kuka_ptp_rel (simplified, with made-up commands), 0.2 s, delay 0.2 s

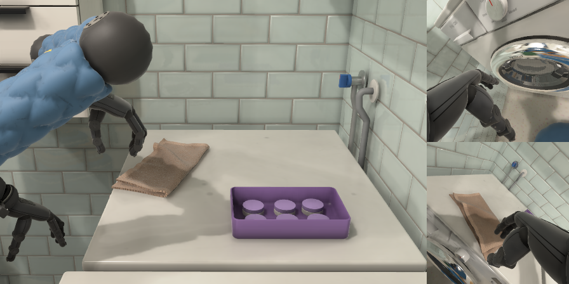R joints 141 32 -106 125 87 -97 123, 495 -154 936, -1 0 -100, 81 -58 -1, 47, tips 17 16 124, 26 79 125, 6 80 125, -16 81 121. L joints 15 2 -53 131 -24 -109 41, 364 18 665, -11 0 -99, -99 0 11, 96, tips 17 13 122, 29 -106 123, 6 -107 125, -18 -107 121. Torso joints 183. Camera 21 -908 1298, 66 65 -38, 71 -71 0

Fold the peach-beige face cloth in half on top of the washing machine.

R: PTP_REL {A1 -2.48, A2 -0.57, A3 -1.84, A4 1.19, A5 -3.92, A6 0.56, A7 2.28}
R: GRIP(40.4)
R: SET_thumb({thumb_x 0.1, thumb_y 3.1, thumb_z 0.0})
R: SET_index({index_x -0.3, index_y 0.4, index_z 0.0})
R: SET_middle({middle_x 0.0, middle_y 2.0, middle_z 0.0})
R: SET_ring({ring_x 0.1, ring_y -1.5, ring_z 0.0})
